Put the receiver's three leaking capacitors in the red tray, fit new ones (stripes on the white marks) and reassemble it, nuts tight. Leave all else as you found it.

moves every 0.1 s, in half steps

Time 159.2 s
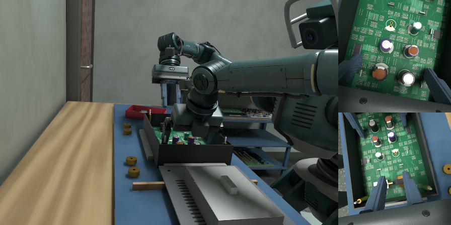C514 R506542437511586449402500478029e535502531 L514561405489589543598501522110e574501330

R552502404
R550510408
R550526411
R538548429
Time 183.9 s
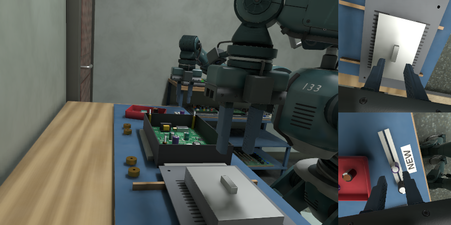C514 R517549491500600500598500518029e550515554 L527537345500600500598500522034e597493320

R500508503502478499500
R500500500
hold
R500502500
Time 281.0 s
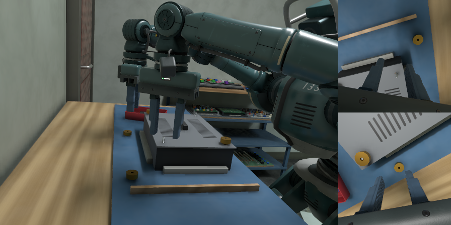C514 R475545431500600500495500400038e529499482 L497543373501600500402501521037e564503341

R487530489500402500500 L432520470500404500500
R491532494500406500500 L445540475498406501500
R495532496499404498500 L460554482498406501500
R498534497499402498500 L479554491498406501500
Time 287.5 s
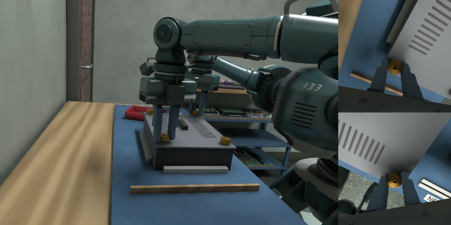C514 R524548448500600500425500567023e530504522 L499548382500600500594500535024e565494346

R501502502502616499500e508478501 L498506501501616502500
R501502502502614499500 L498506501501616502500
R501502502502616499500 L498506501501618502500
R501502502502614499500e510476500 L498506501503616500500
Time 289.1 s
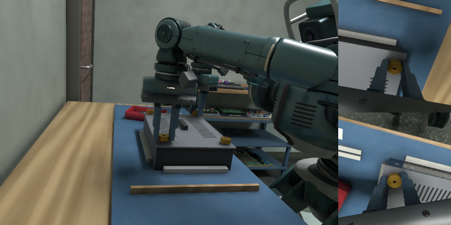C514 R525548448500600499554500416023e541482520 L499549383499600500400499494023e562505342

R500502503502614499500e524468488 L498504497499616498500
R500502503502614499500 L498504497499616498500
R500502503502614499500 L498504497499614498500
R501502504502614499500 L498504497499614498500
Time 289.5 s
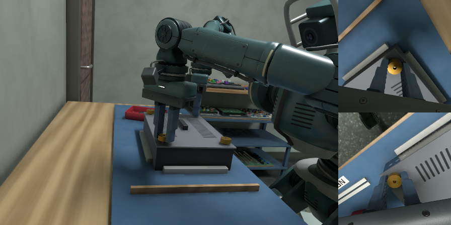C514 R525548448500600499472499404023e546476518 L499549383500600501430499571023e561508342

R501502504502614499500 L496504498499616498500e498504501
R501502504502614499500e518478487 L496504498498616501500
R501502504502614499500 L496504498498616501500
R501502504502606499500 L496504498498606501500
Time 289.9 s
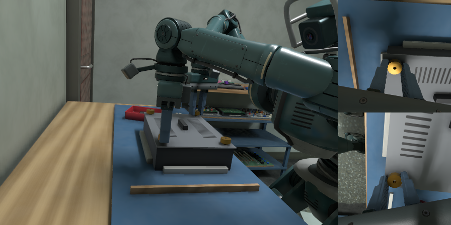C514 R525548448500600499410499457023e551470514 L499549382500600501508499600023e561509342

R499502506502568499500 L496504498498568501500
R499502506502524499500 L494504499498526501500
R499502506502504499500
hold
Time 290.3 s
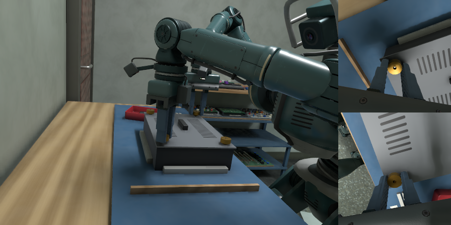C514 R525548448500600499401499486023e553468512 L499549382501600501537499593023e560510342

R501502504502500499510 L494504499498500501510
R501502504502500499507 L496504501498500501506
L497502500
R500498500
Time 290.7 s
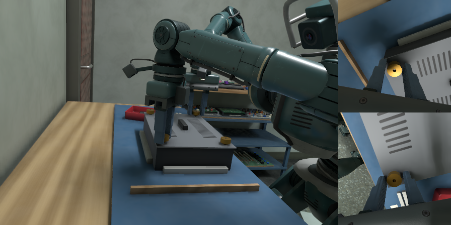C514 R525548449500600500401500486030e553468513 L499549383500600500537500593030e560510342

R499498498500492500507 L502498499500492500507
R499500498500452500500 L500500500500454500500
R500500500500410500500 L500500500500412500500
R500500500500392500500 L500500500500390500500
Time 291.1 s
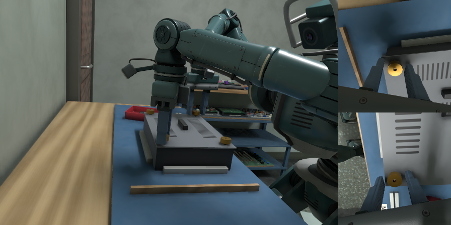C514 R525548448500600500412500453037e550471515 L499549382500600500504500600037e561509342

R500500500499388498500 L500500500500386500500e503488500
R500500500499388498500 L500500500500388500500
R500500500499386498500 L500500500500386500500
R502502499500386500500e479530512 L500500500500386500500
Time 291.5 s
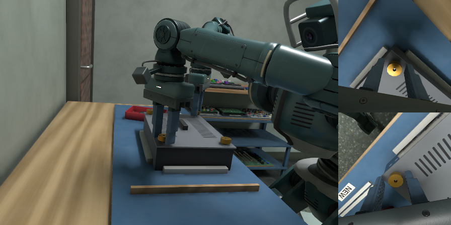C514 R525548448500600500476500403037e544479519 L499549382500600500428500569037e561507342

R499502498498386501500 L500500500500386500500
R500500500499386498500 L500500500500386500500
R500500500499386498500e483528507 L500500500500386500500e504486502
R500500500500386500500 L500500500500386500500
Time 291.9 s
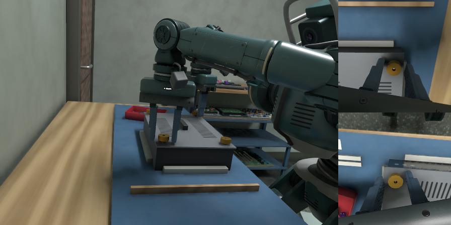C514 R524548448500600500558500418037e540485521 L499549382500600500400500491037e562505342

R502500499500386500500 L501500502500386500500
R500500500499388498500 L500500500500386500500
R500500500499388498500e486524505 L500500500500388500500
R500500500500388500500 L500500500500388500500
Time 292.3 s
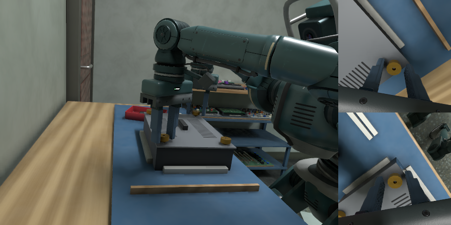C514 R524548448500600500599500489037e536491522 L499549382500600500440500420037e562503343

R500500500500384500500 L500500500500386500500
R500500500499386498500e490524503 L500500500500386500500
R500500500499388498500 L500500500499386498500e505482507
R500500500500388500500 L500500500499388498500
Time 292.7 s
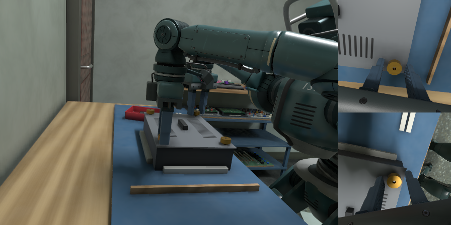C514 R525548448500600500574500568037e534496523 L499549382500600500522500402037e563501343

R500500500500386500500 L500500500498386501500
R500500500499388498500e492518499 L500500500500386500500
R502500499499386498500 L500500500500386500500
R499500498500386500500 L500500500499388498500
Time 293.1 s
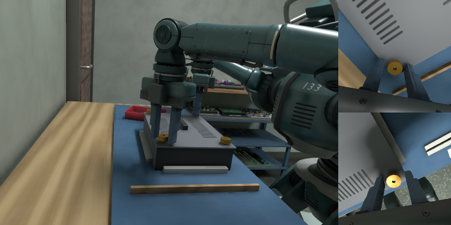C514 R525548448500600500498500600037e532501523 L499549382500600500587500451037e564497344

R500502500500384500500 L501502502499386498500
R500500500500386500500e493520500 L500500500500386500500
R500500500500386500500 L500500500498386501500
R502500499499388498500e494516499 L502500499500386500500
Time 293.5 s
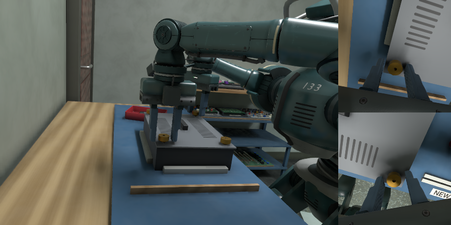C514 R524548448499600500423499564037e530506522 L499549382500600500594500534037e564495346

R500500500499394498463 L500500500500394500463
R500500500500434500500 L500500500499434498500
L500500500500476500500
hold
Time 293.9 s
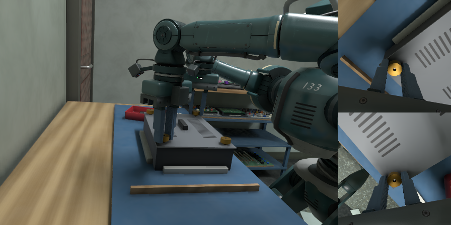C514 R524548448500600500402500519024e529508522 L499549382500600500565500576023e565492346

R500500500500500500500
hold
R500500500500508500500 L500500500500508500500
R500500500500548500500 L500500500500548500500
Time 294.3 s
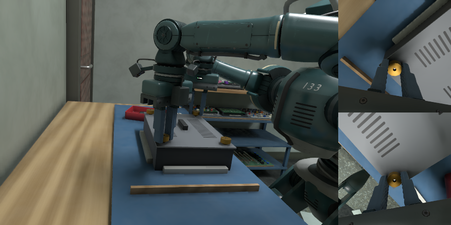C514 R524548448500600500403500525023e529508522 L499549382500600500570500571022e565493346

R500500500500590500500e507482503 L500500500500590500500e498508497
R500500500501608502500 L499500498500610500500
R500500500501612502500 L499500498500614500500
R500500500502614499500e508478501 L499498498500612500500
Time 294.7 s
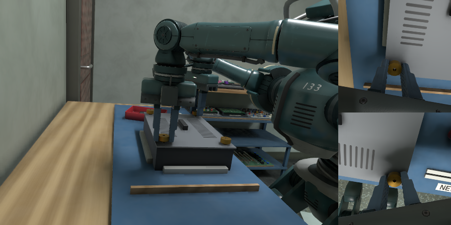C514 R525548448500600500451500587023e530505522 L499549382500600500600500498022e564495345

R498500501502614499500 L499498498502612499500
R498500501503612500500 L499498498502612499500
R498500501503614500500e508476501 L499498498500614500500
R498500501503614500500 L499498498500614500500
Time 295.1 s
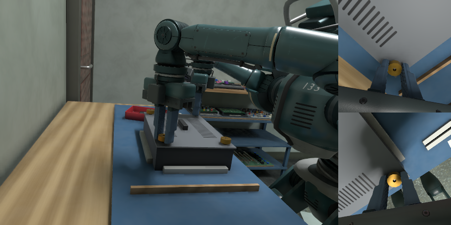C514 R525548448500600499534501594023e532500523 L499549382500600500565500424022e563499344

R500500503503614500500 L499498498502614499500
R500500503503614500500e512474499 L499498498500614500500
R500500503503612500500 L499498498500612500500e499506498
R500500503503612500500 L499498498500612500500
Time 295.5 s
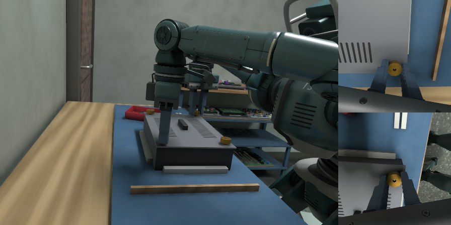C514 R525548448500600499593501537023e534495523 L499549382500600500485500401022e563502343

R501500504503614498500e512474496 L497498500500614500500
R501500504503612498500 L497498500500612500500
R501500504503614498500 L497498500500614500500
R501500504503614498500e515470494 L497498500500612500500
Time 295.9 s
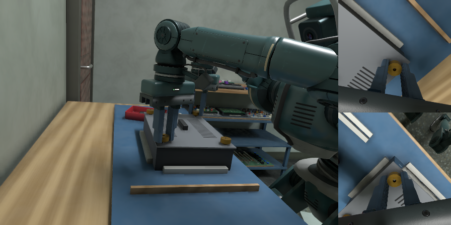C514 R524548448499600499589500455023e537490522 L499549382500600500416500445022e562504342

R501500504503614498500 L497496500500614500500
R501500504502614499500 L497496500500614500500
R502500503502612499500e519470492 L497496500502612499500
R502500503502614499500 L497496500502614499500
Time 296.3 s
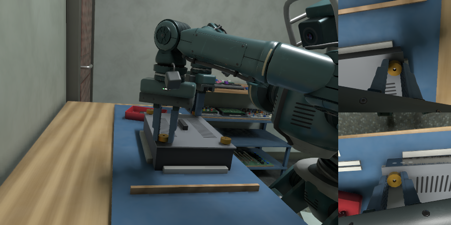C514 R524548448499600499525500403023e541483521 L499549382500600500404500527022e561507342

R502500503502614499500 L497496500500616500500e498502501
R502500503502614499500 L497496500500614500500
R502500503502614499500e527466486 L497496500500614500500
R502500503502614499500 L497496500500614500500
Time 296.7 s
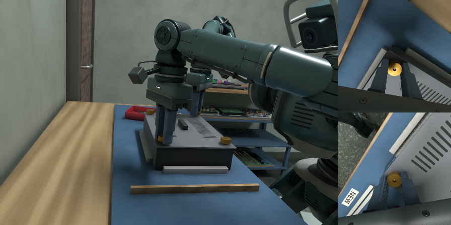C514 R524548448499600500444499417023e545476518 L499549382500600500457500590022e561508342

R502500503502614499500 L499496498500614500500
R502500503502614499500 L499496498500614500500
R501500502502606499500e530464476 L499496498500606500500
R500500503502566499500 L499496498500566500500
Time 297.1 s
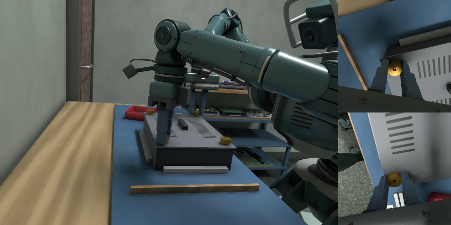C514 R525548448500600499402500482023e551469514 L499550382500600500534500594022e560510342

R500500503502524499500 L499496498500524500500
hold
hold
R500500503502498499510 L499496498500498500510
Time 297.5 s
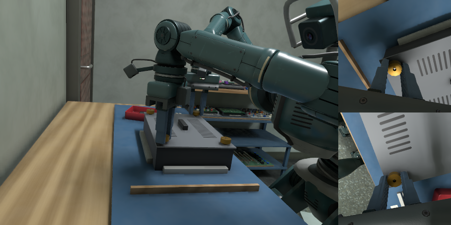C514 R525548448500600499401500486023e553468513 L499550382500600500538500593022e560510342

R500500503502498499507 L499496498500498500508
hold
R500500500500500500500
R502500499500474500507 L498500501500476500507
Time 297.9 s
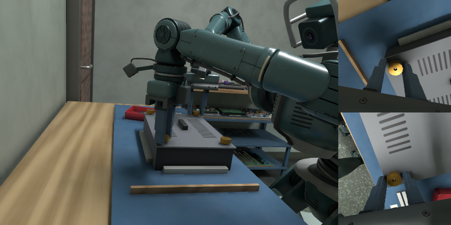C514 R524548448500600500401500484030e552468513 L499549382500600500535500594030e560510342

R502500499500430500500 L498500501500430500500
R500502500500398500500 L500500500500398500500e503488500
R500500500499386498500 L501500502500386500500
R500500500499386498500 L501500502500384500500
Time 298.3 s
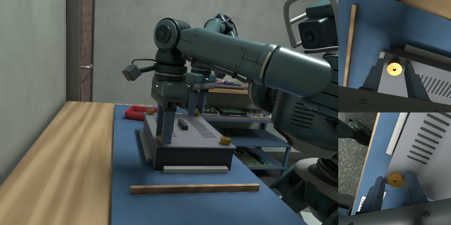C514 R525548448500600500439500421037e547474517 L499549382500600500462500593037e561508342

R500500500500388500500 L500500500500388500500
R500500500500386500500e479528512 L500500500500388500500
R500500500499386498500 L500500500500386500500
R500500500499388498500 L500500500500388500500
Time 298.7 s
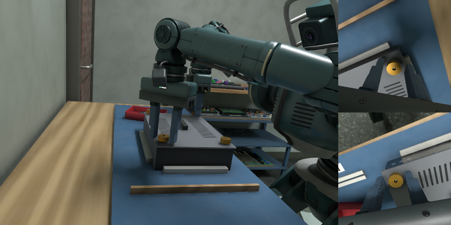C514 R525548448501600500518500402037e542481520 L499549382500600500406500534037e561507342

R500500500498386501500 L500502500500386500500e504486502
R502500499498386501500e485526506 L500500500500384500500
R502500499499388498500 L500498500500388500500
R499500498499388498500 L502500499500388500500
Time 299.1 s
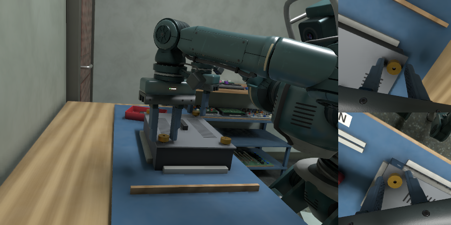C514 R525548448500600500586500449037e538488522 L499549382500600500413500451037e562504343

R499502498500386500500e487524502 L500502500500386500500
R500500500500386500500 L500500500500386500500
R501500502500386500500 L500500500500386500500
R500500500500386500500e488524504 L500500500500386500500
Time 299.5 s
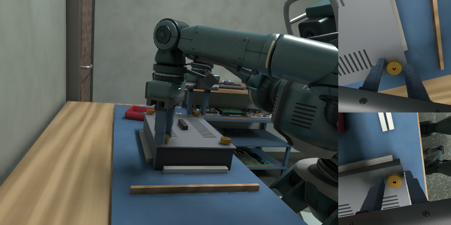C514 R525548449500600500595500531037e535494522 L499549382500600500479500402037e562503343

R500500500500386500500 L500500500500386500500
R500500500499386498500 L500500500500386500500
R500500500499386498500e490520500 L500502500500386500500e505482507
R500500500500388500500 L500500500500388500500
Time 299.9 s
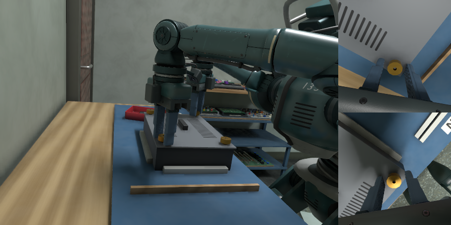C514 R524548448500600500539500592037e533499523 L498549382500600500559500420037e563500343

R502500499500386500500 L502498499500386500500
R500502500500386500500e492518496 L500500500499384498500
R499500498500388500500 L500500500499388498500
R500500500500386500500 L500500500500386500500
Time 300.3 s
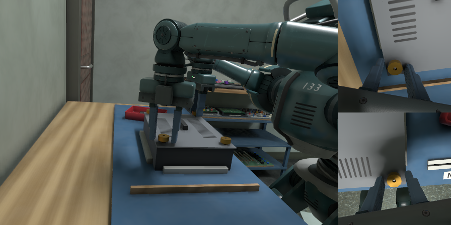C514 R525548448500600500457500590037e531503522 L499549382500600500600500492037e564497345

R500500500499388498500 L501500502500388500500
R500500500500386500500e493518497 L501500502499386498500
R500500500500386500500 L500500500499386498500
R502500499500410500463 L499500498500410500463
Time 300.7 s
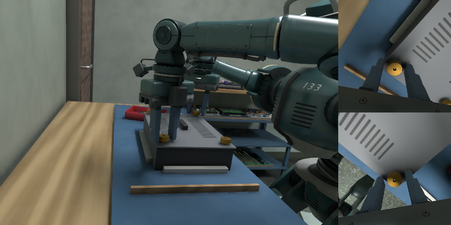C514 R525548448500600500404500529037e529508522 L499549382500600500573500568036e565493346

R500500500500458500500 L500502500500458500500
hold
R500500500
hold
hold
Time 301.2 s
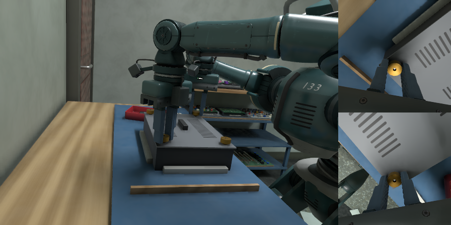C514 R524548448500600500402500519023e529509522 L499549382500600500565500576023e565493346

R500500500500526500500 L500500500500526500500
R500500500500570500500e505486504 L500500500500570500500
R500500500500602500500 L500500500500602500500
R500500500500612500500e508476501 L499500498501610502500e498510494
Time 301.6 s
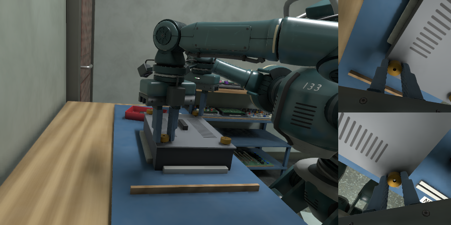C514 R525548448500600500420500559023e529507522 L499549382500600500592500539023e564495346

R500500500500614500500 L499498498501612502500
R500500500500614500500 L499498498501616502500
R498500501502612499500e508478501 L499498498501614502500
R498500501502614499500 L499498498501612502500
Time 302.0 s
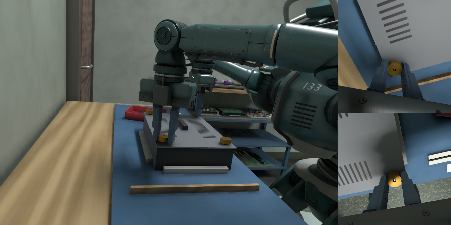C514 R525548448500600500491500600023e531502522 L499549382500600499590500457023e564498344

R500500503503614500500 L499498498503612500500
R500500503503614500500e510476500 L499498498503614500500
R500500503503614500500 L499498498503614500500
R500500503503614500500 L499498498501614502500
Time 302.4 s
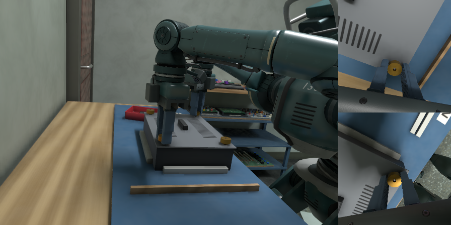C514 R525548448500600499570501572023e533497523 L499549382500600499527499404023e563501343

R500500503503612500500e512474496 L499498498503612500500
R500500503503612500500 L499498498503612500500e498508497
R501500504502614499500 L497498500503614500500
R501500504502614499500 L497498500502614499500
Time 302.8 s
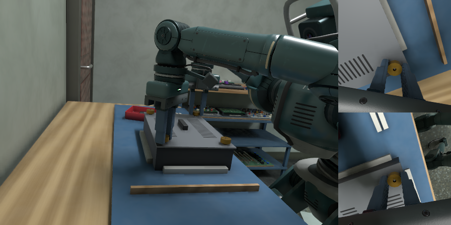C514 R524548448499600499600500496023e536492522 L499549382500600499446499416023e562503343

R501500504503616498500e515470494 L497498500502614499500
R501500504503614498500 L499498498502612499500
R501500504502612499500 L499496498502614499500
R501500504502612499500e517470493 L499496498502614499500
